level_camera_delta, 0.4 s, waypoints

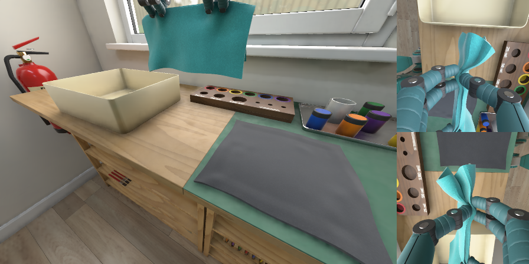R 36 -51 304, 0 100 1, -41 1 -91, 0, tips 0 4 141, 12 19 145, -12 21 146. L -76 -52 357, 0 100 0, 44 0 90, 0, tips 0 4 141, 12 -13 145, -12 -12 145. Base. Head 25 35. Camera 211, 0 57 82, 100 0 0

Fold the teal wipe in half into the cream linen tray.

R500500500500500500500t500520485i500480492m500476491 L500500500500500500500t500479487i500523489m500521490 B503568501 E499500
